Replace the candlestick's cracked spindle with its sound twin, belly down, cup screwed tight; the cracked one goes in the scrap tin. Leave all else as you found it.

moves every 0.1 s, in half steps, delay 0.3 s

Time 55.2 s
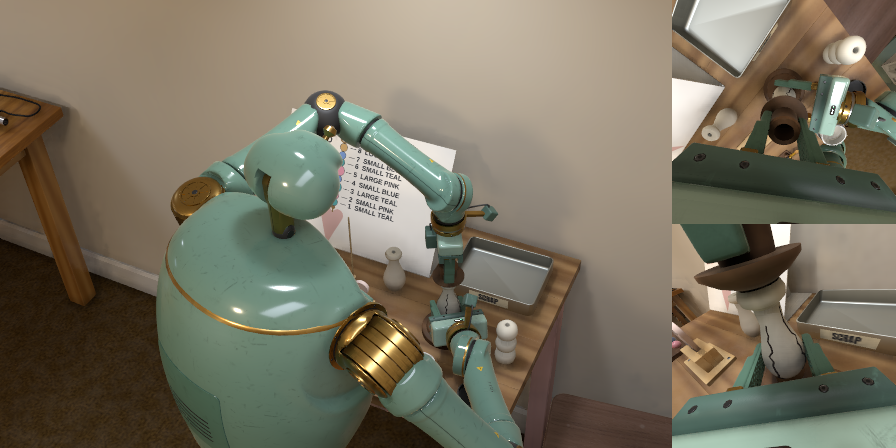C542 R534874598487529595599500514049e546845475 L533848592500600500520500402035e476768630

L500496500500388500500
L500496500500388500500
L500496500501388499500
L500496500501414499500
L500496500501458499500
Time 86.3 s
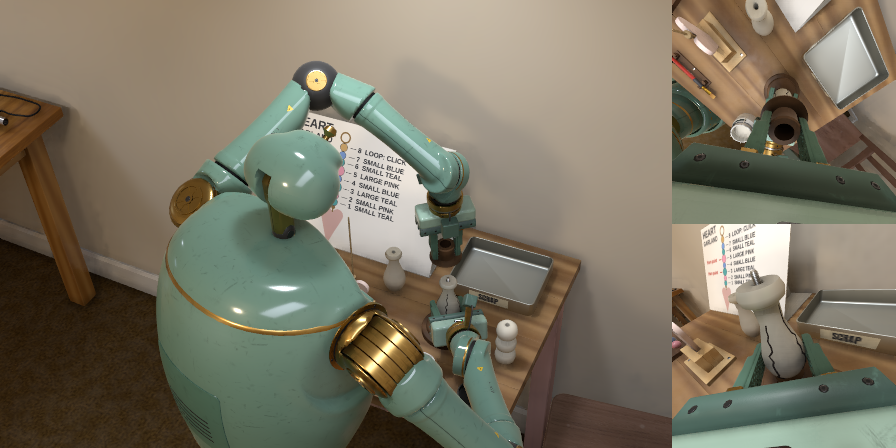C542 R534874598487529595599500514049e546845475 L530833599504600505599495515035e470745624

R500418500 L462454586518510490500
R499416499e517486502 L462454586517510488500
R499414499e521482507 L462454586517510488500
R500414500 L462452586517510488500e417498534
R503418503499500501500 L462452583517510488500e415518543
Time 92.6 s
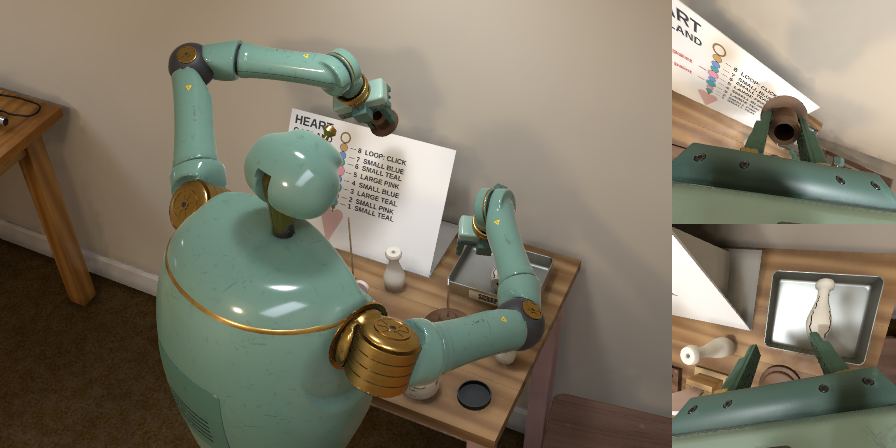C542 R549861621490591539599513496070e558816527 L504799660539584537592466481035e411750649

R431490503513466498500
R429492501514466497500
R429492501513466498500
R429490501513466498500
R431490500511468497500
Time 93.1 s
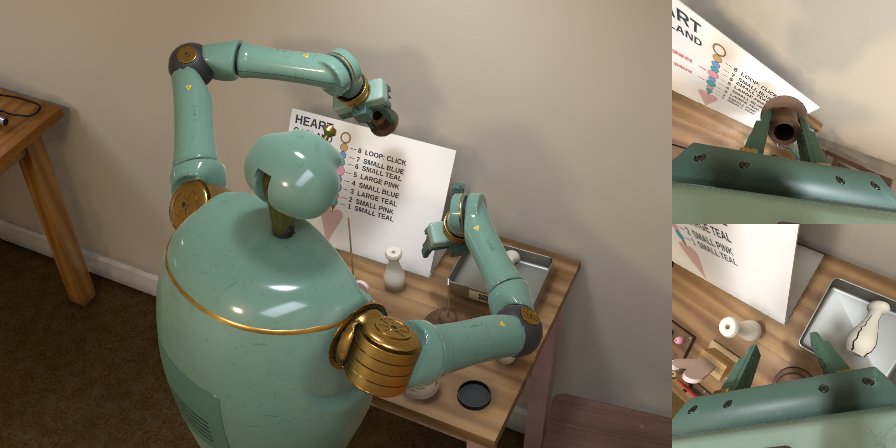C542 R530858622479587545595508529070e556819527 L504799660539584537592466481035e411750649

R445492500510474498500
R462494499507480498500
R480496500
R492496500503496500500
hold
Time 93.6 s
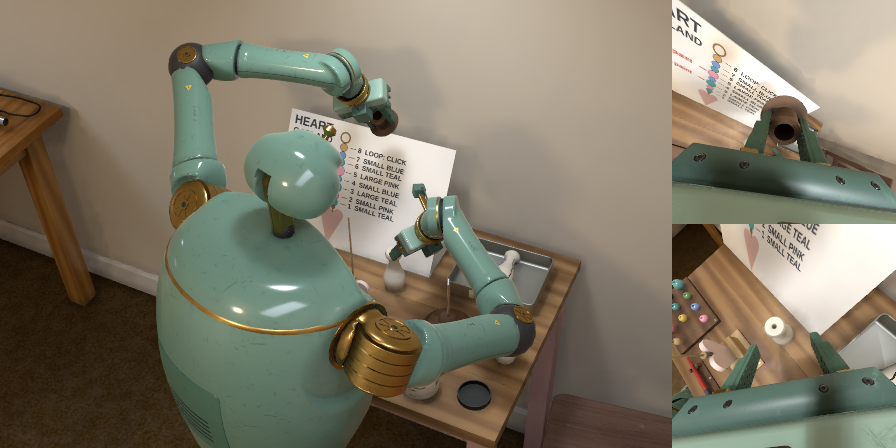C542 R513856623468583547583501555070e554820529 L504799660539584537592466481035e411750649

hold
hold
R499500499
hold
hold
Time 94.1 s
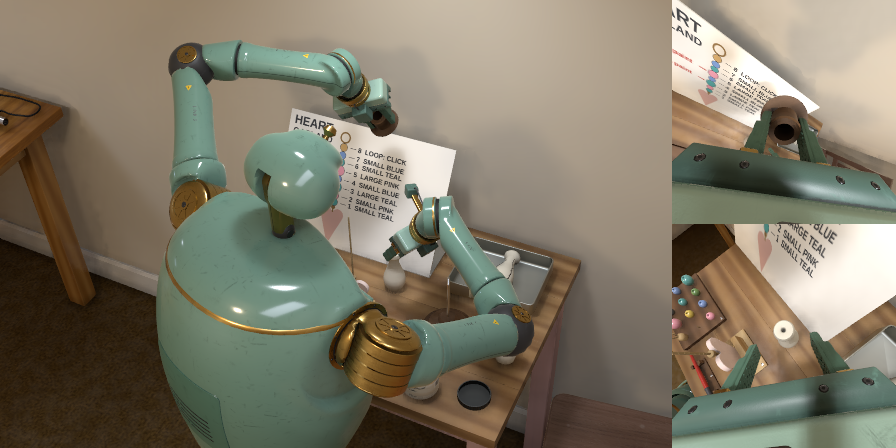C542 R511856623467582547582500558070e554820529 L504799660539584537592466481035e411750649

hold
R490518513500500500494
R481538526500500500490
R479544527
R482540524500500500496e466522518
R485534522
R486530517
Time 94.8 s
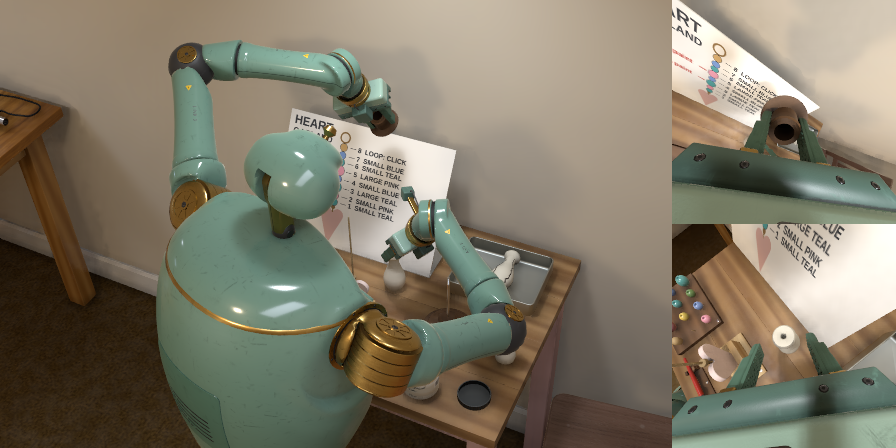C542 R508863627467582546581500558060e549823533 L504799660539584537592466481035e411750649

R490518510
hold
hold
R501498499500500500460
R500500500500500500460
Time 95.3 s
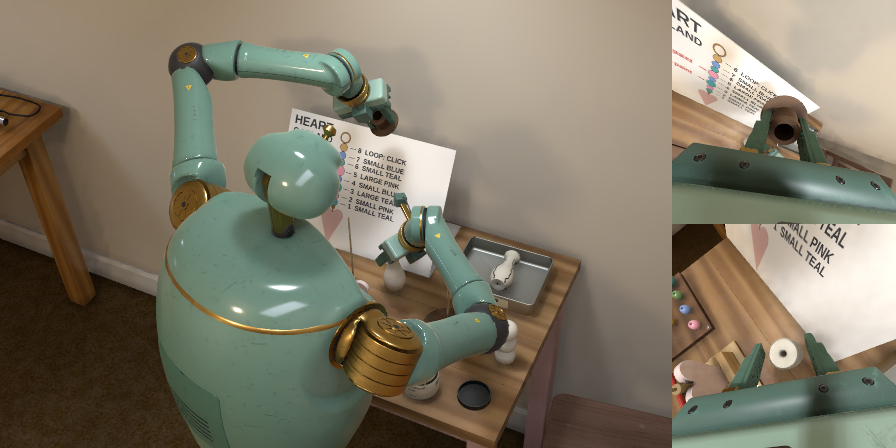C542 R505869631467582546581500558056e544826535 L504799660539584537592466481035e411750649

R500500500500500500460
R499500499500500500490
R499494499500500500490
R499470499500500500490
R501440499
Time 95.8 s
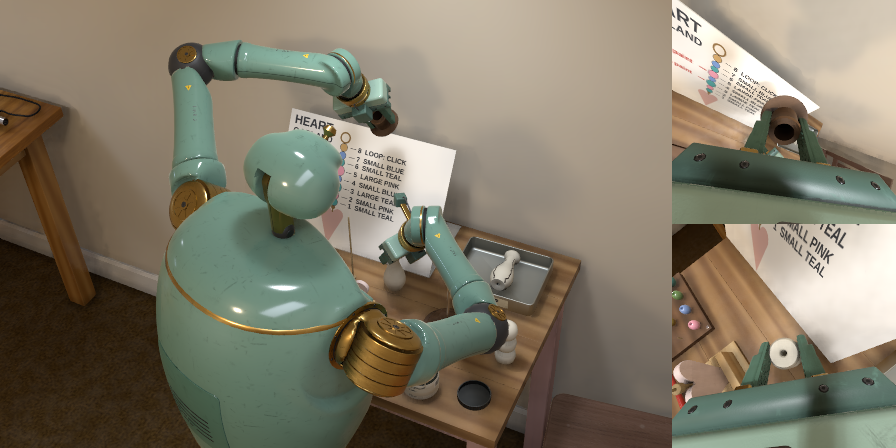C542 R506869631467582546581500558036e544826535 L504799660539584537592466481035e411750649

R508412491500502500500
R515400481500504500500
R528400468500506500500
R540410455500510500500
R553422442500514500500e550470454
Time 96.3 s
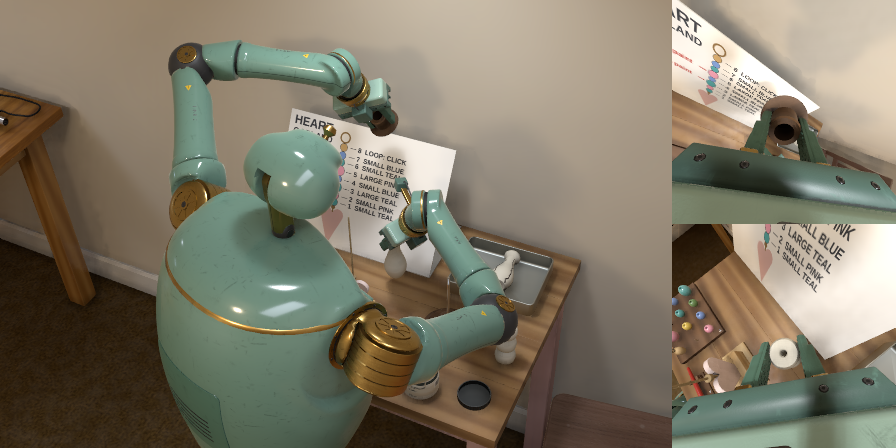C542 R507852629467582547582500557036e550818536 L504799660539584537592466481035e411750649

R560432435499516501500e550476445
R562438432499516501500e550474440
R560442435499514499500e544472440
R550450445499512499500
R535466461499510501500
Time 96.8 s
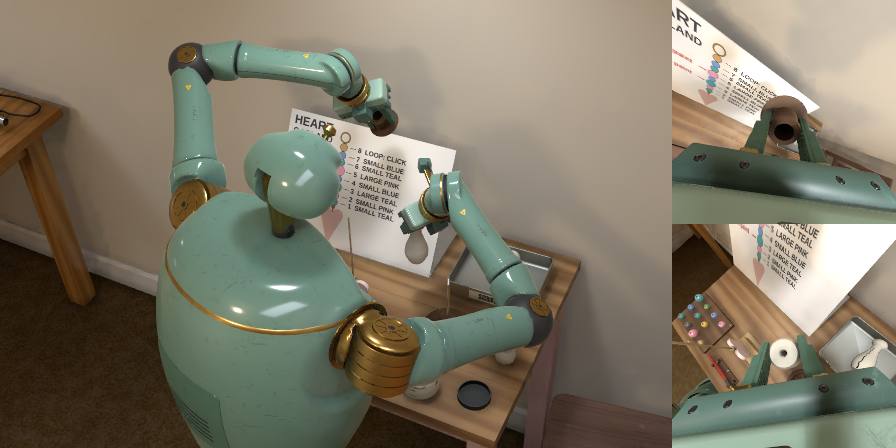C542 R521832614474582551589500546036e563809523 L504799660539584537592466481035e411750649

R519482480
R507492493
hold
R500498497
hold
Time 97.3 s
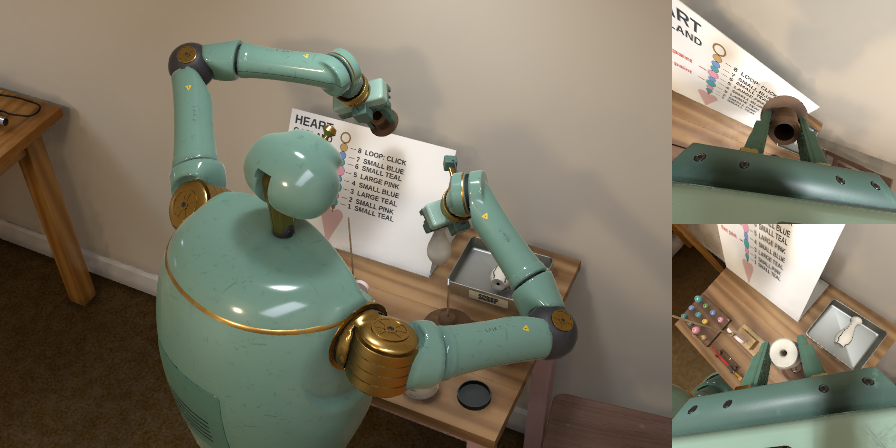C542 R529824605477582553592501539036e568805514 L504799660539584537592466481035e411750649

hold
hold
R507502481
R513504466
R516506457
R515508462
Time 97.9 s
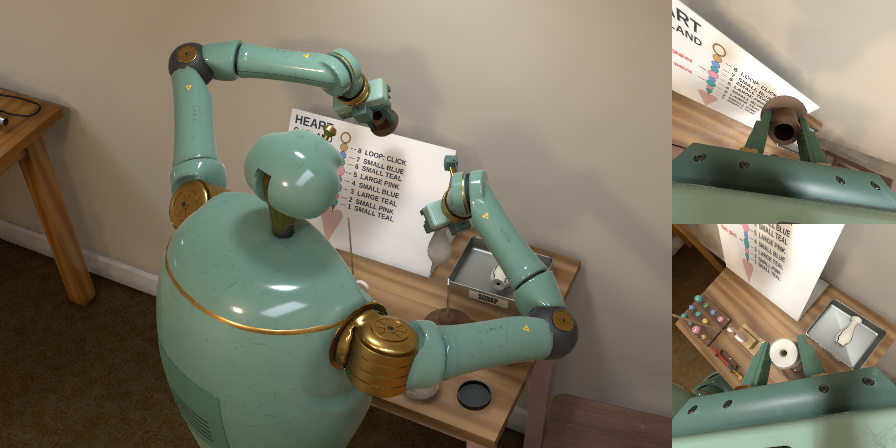C542 R529824605477582553592501539036e569805513 L504799660539584537592466481035e411750649

R509512476
R504514487
R500510494
hold
hold
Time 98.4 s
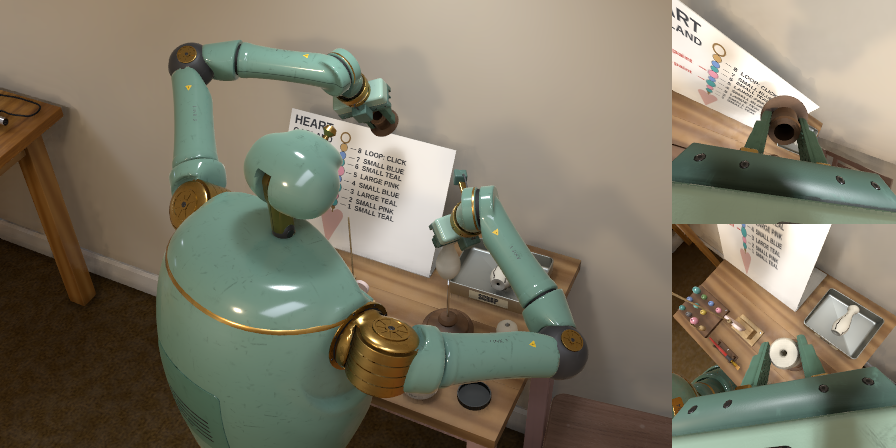C542 R533827596477582553592501539036e571808504 L504799660539584537592466481035e411750649

hold
R500500500501500499500
hold
R500504500
R500506500
R500508500
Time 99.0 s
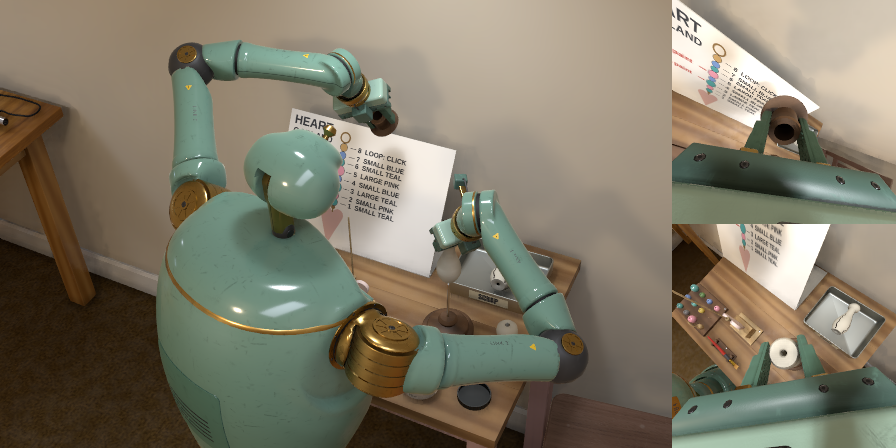C542 R533828596478582553592500539036e571808503 L504799660539584537592466481035e411750649

R499508499
R499510499
R499510499
R500508500
hold
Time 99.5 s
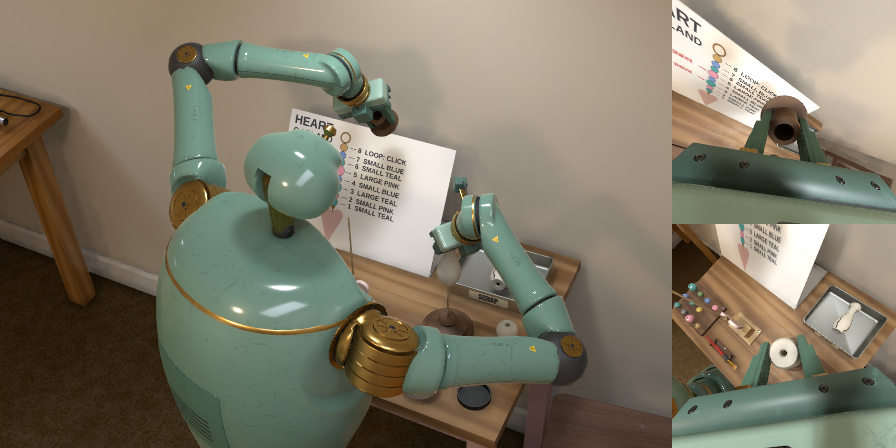C542 R533830596478582553592500539036e570809503 L504799660539584537592466481035e411750649

R499500499
hold
hold
R499522499
R499548499
R500562500
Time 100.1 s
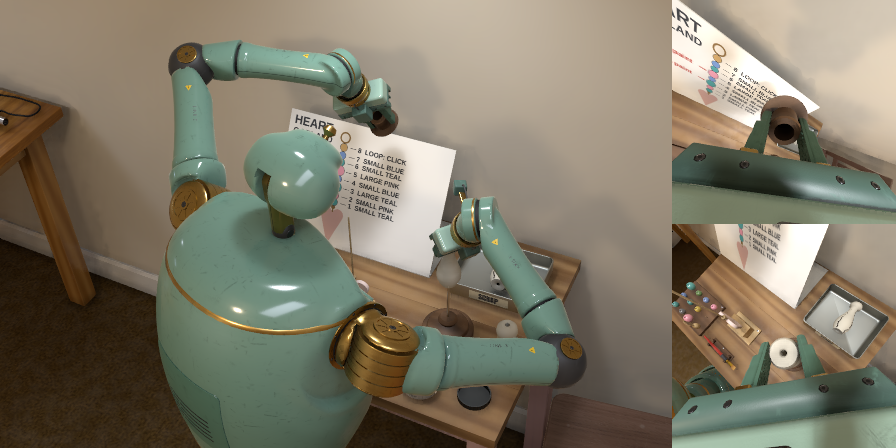C542 R533831596478582553592500539036e570810503 L504799660539584537592466481035e411750649

R500564500
R499566499
R499562499
R499550499
R499536499
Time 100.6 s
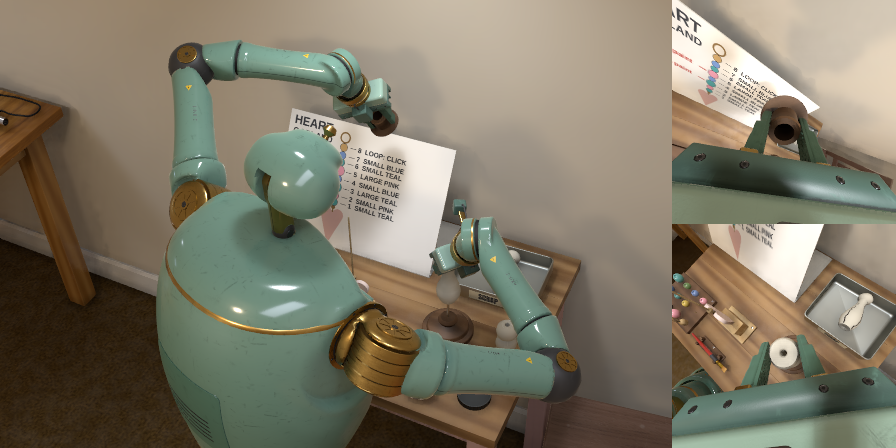C542 R533848596478582553592500539036e567818499 L504799660539584537592466481035e411750649

R499526499
R499520499500500500536
R500510500
hold
hold
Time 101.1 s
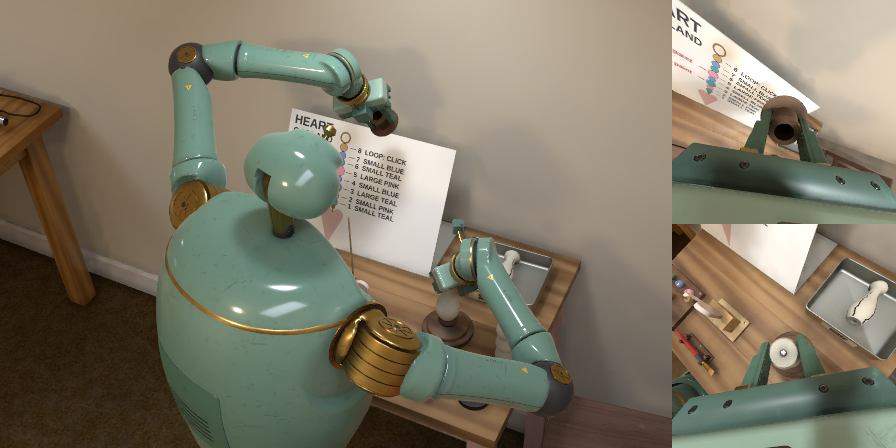C542 R533858596478582553592500539047e565823498 L504799660539584537592466481035e411750649

R499500499501500501500 L501500496
R500506500509504503500 L508510477497498503500
R500516503517508505500 L519524454492494506500
R500522503526510508500 L528534433487492510500
R500526503530512509500 L534540422485490513500
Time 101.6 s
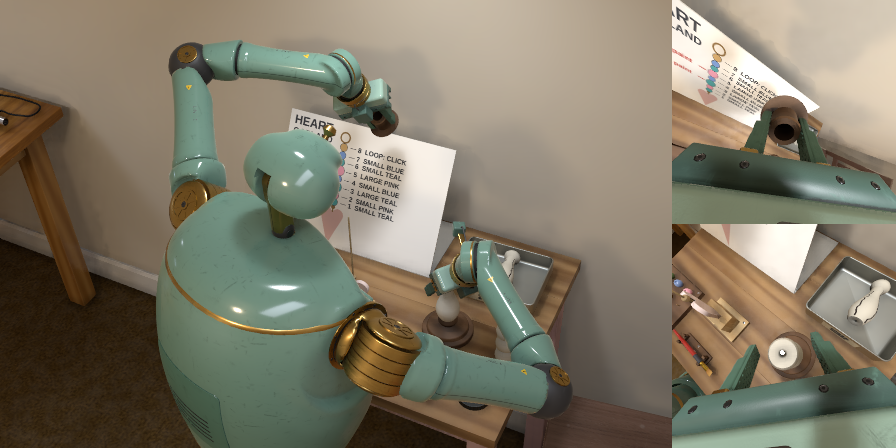C542 R533859596477580555592500538072e564824496 L505800658538585537592466482035e413749649

R500528506534514511500e454560444 L535544414483490512500
R500528506536514509500 L535544414483490512500
R501528504534514508500 L536544413483490512500
R501526501534514508500 L538544412482490513500
R501526501534514511500 L536544413482490513500
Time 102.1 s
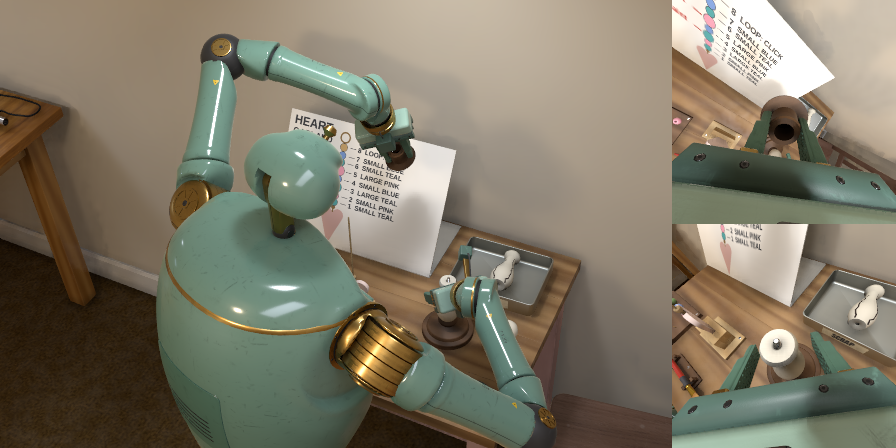C542 R533866598479560577596498528072e554838483 L514812638525593528597475495035e433744645

R501526501533514509497 L535544414483490512500
R501520501527512507500 L535544414482490510500
R501514501520508505500 L535542414482490510500
R500508500511504503500 L536542413483490512500
L537542416483490512500
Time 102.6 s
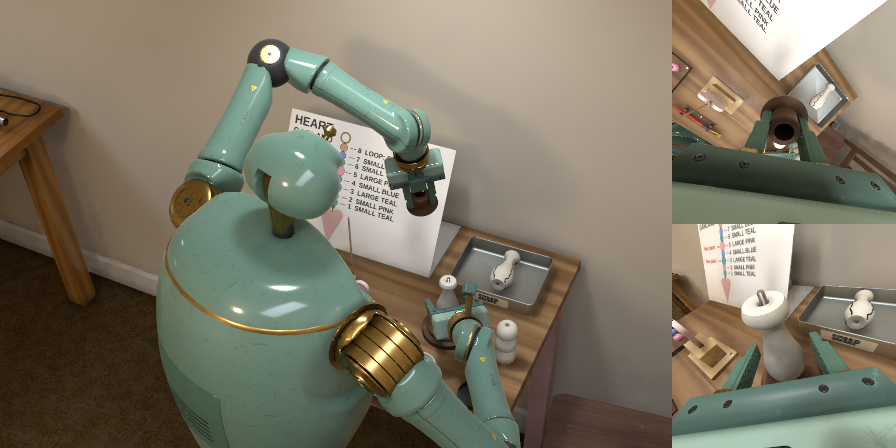C542 R534873598486534593599499516069e542847475 L524824614511598514599488508035e456745636

L531544427486492509500
L524542443489494506500
L513540466493496504500
R500500500 L505534486
L500520497499500499500
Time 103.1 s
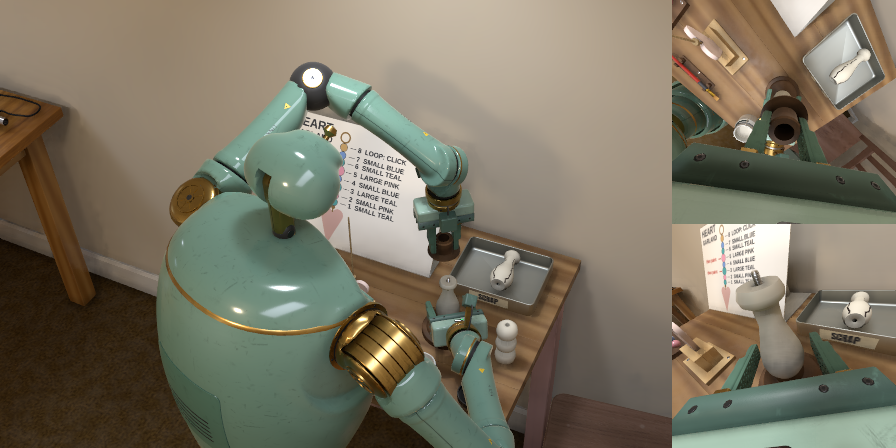C542 R534874598487529595599500514069e541848474 L532836593500600501599500517035e474753626

L499506501
hold
R500498500500500500460
R500498500500500500460
R500498500500500500460
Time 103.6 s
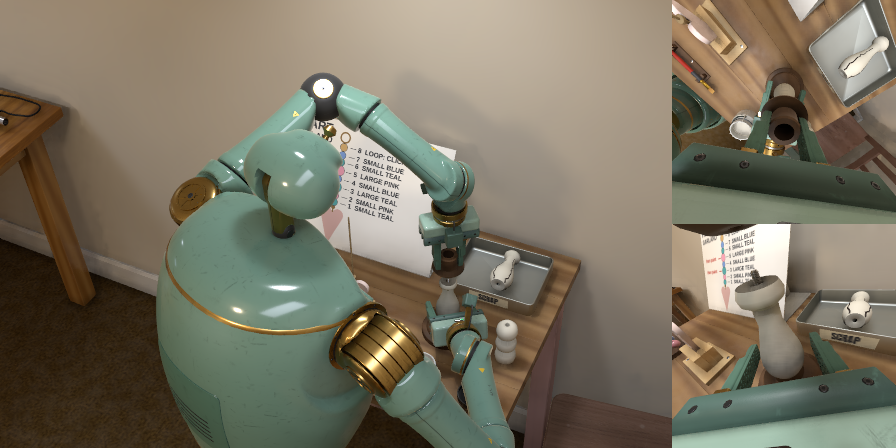C542 R534874598487529595599500514069e542847474 L533841592500600500598501518035e476757626

R499498499500500500490
R499500499500500500490
R500502500500500500490
R500504500
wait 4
L501508499
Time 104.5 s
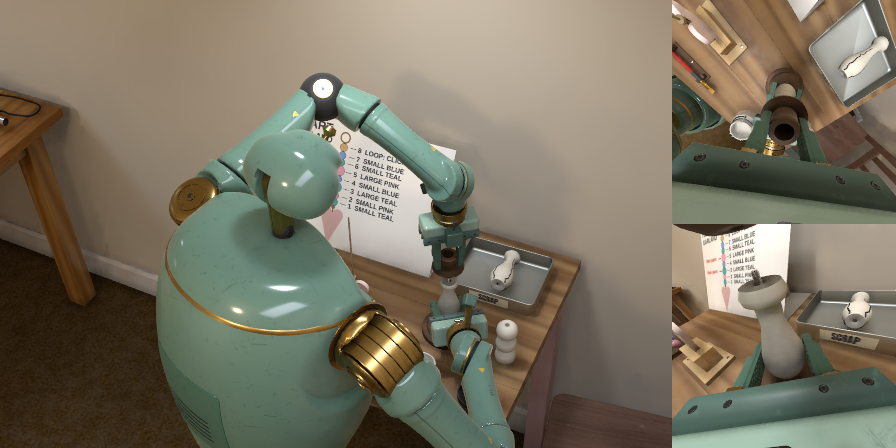C542 R534874598487529595599499514049e542847474 L533841592500600500598501518035e476757626

L503518500
L503520500
L501516501
L500512500
L500510500500508500500
L499506499500546500500
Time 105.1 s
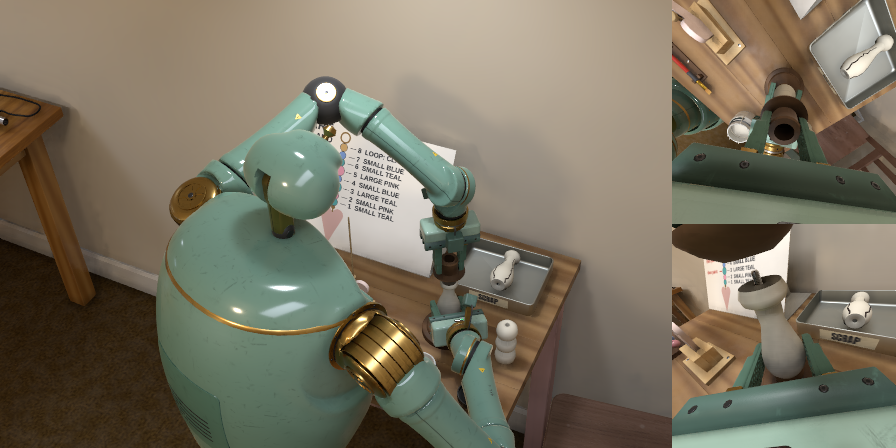C542 R534874598487529595599499514049e542847474 L533845592499600500598501518035e477759625

R499504499499500501500 L499502499500586500500
L499500501501606501500
L500500500501610501500
L500500500500610500500
L500500500500612500500
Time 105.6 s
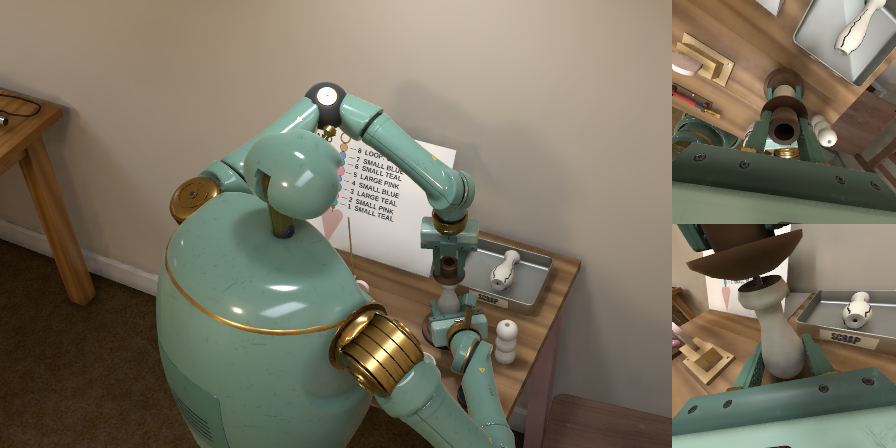C542 R534874598487529595599500514049e542847474 L533846592499600500593501464035e477766629

L499500499500610500500
L500500497500610500500
L500500497500612500500
L500500497500610500500
L500500497500610500500
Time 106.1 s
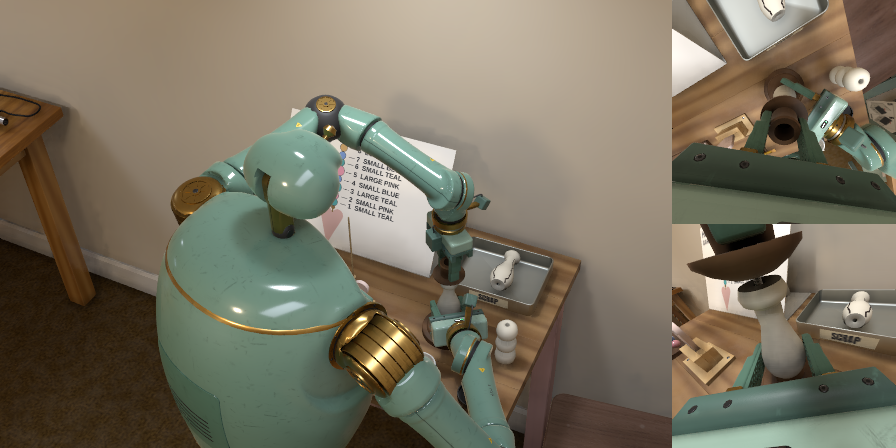C542 R534874598487529595599500514049e542847474 L533846592500600501516501401035e475776632

L500500497499610501500
L500500497499610501500
L501500496500612500500
L500500494500612500500
L500500494499612501500
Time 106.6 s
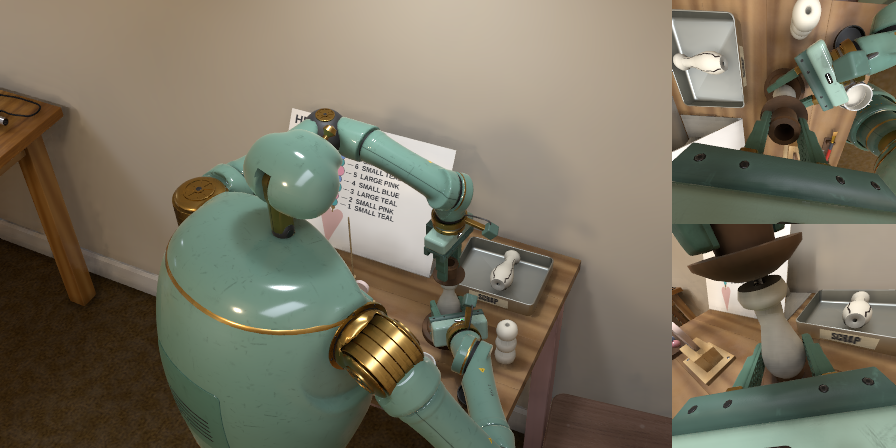C542 R534874598487529595599500514049e542847474 L533846592500600500423500436035e474785634

L499500496499610501500
L499500496500612500500
L499500496499610501500
L500500494499612501500
L497500494499610501500
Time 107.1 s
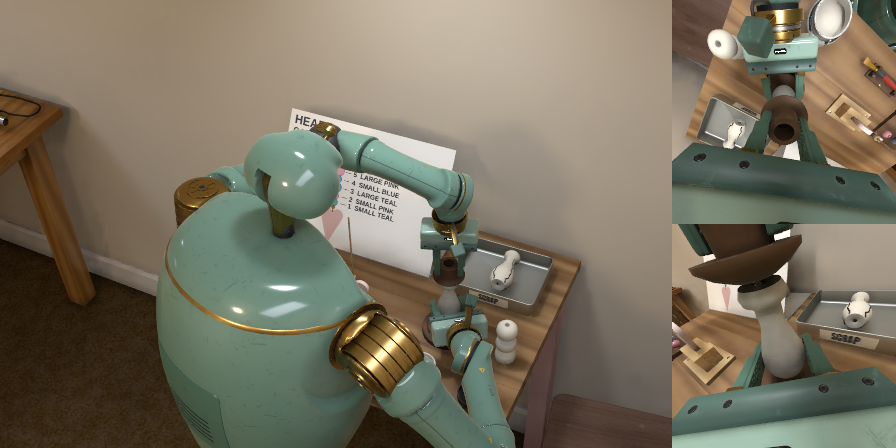C542 R534874598487529595599500514049e542847474 L533846592501600500406501534035e474794634

L497500494499612501500e500540489
L497498494499612501500
L497498494499614501500
L497496494497612503500
L497496494497612503500
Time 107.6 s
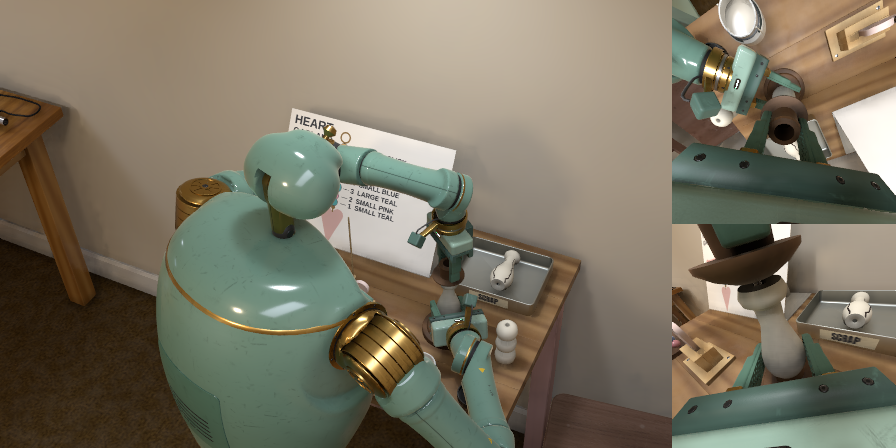C542 R534874598487529595599500514049e542847474 L534846592501600500482500598035e474803631

L497494494497612503500e501532482
L497494494499604501500
L497494494499566501500
hold
L499494496
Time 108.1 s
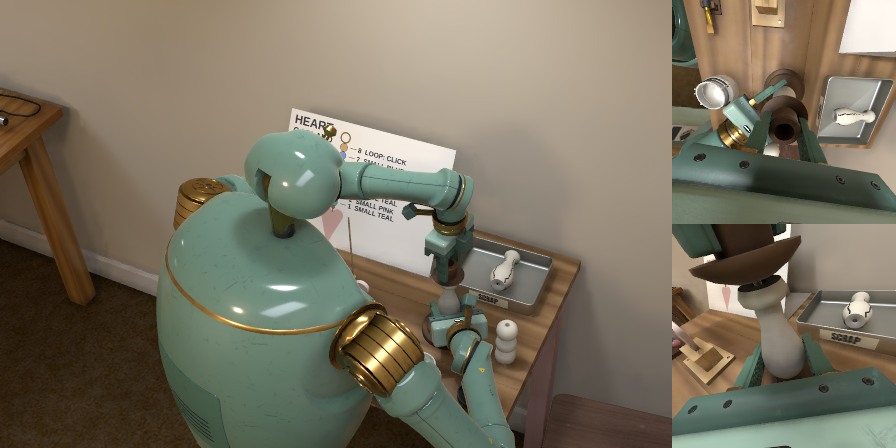C542 R534874598487529595599499514049e542847474 L533846592500600500575500566035e474812627

hold
hold
Le502478510
Le503458520
Le503448523
Le502446521
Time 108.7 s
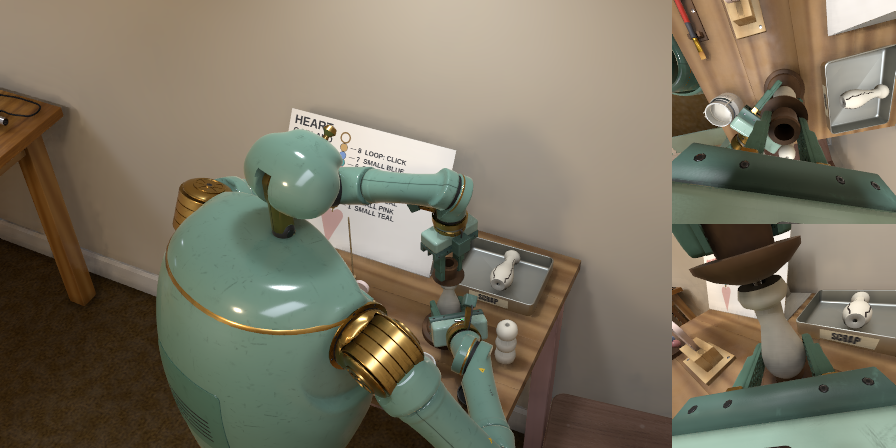C542 R534874598487529595599500514049e542847474 L533846592500600500581500559035e474811627

Le502456516
hold
hold
L499498499500500500500
hold
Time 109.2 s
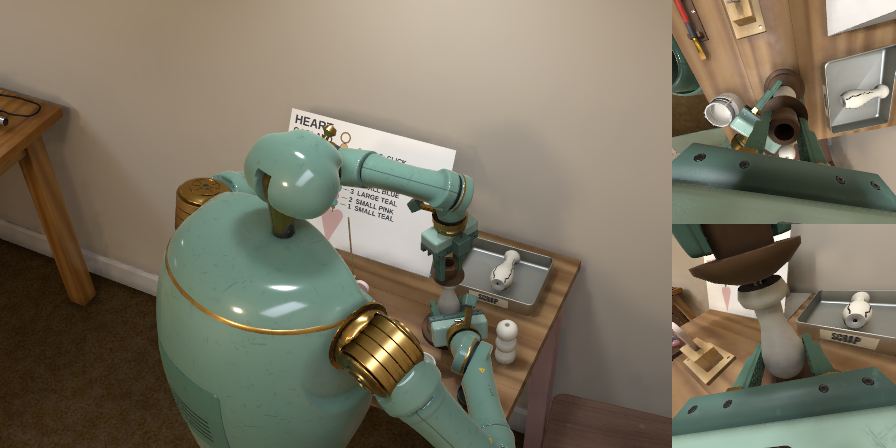C542 R534874598487529595599500514049e542848474 L533847592500600500581500558035e474801632

hold
L499498499
hold
L499498499
hold
hold
hold
L499498499500500500513
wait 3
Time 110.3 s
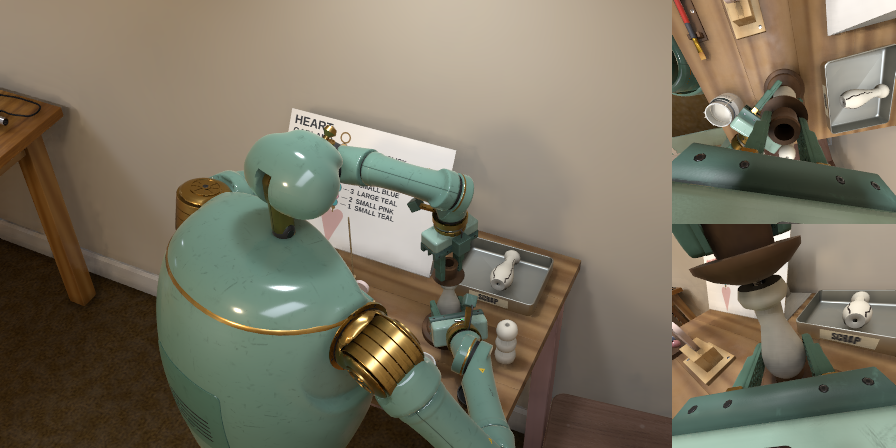C542 R534874598487529595599500514049e542848474 L533847592500600500581500558037e474801632

L500500500500486500500
L499496499499446501500
L499494499500410500500
L501496499500394500500
L500498500499392499500
